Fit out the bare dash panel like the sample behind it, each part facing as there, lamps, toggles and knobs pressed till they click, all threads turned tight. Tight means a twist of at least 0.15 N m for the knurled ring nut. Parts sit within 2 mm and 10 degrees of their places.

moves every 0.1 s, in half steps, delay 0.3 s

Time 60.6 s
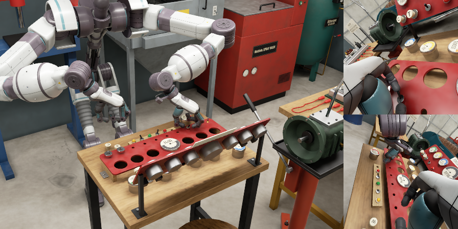C530 R446698580500600500600500504015t524533633i526583636m509554593e314674602 L525725615507600502401507510016t524467634i526417635m509445588e567644700

L500470500
L490458497500514500500
L469460493499540498500e508466514
L452472489497560499500e511466522
L445484487497570499500e514474529
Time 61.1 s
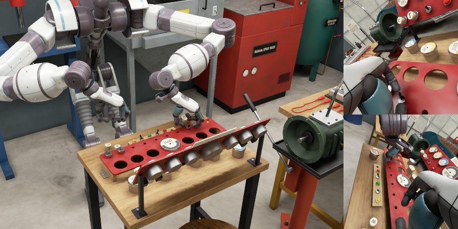C530 R446698580500600500600500504015t524533633i526583636m509554593e314674602 L525722615507600502401507510015t524467634i526417635m509445592e567643701

L445494487498574501500e513480532
L445498487498574501500
L445500487497574503500
L445502487497574503500e518494545
L445504487497574503500e513494538
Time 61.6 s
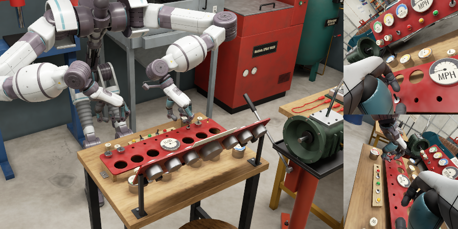C530 R446698580500600500600500504015t524533633i526583636m509554593e314674602 L513716612508600497422509561015t524467634i526417635m509445593e570636707

L445506487495574504500e513494538
L447510487495574504500e511498532
L449512486495574504500e506494521
L447516485498572505500e502488506
L447524485498572505500e496480489
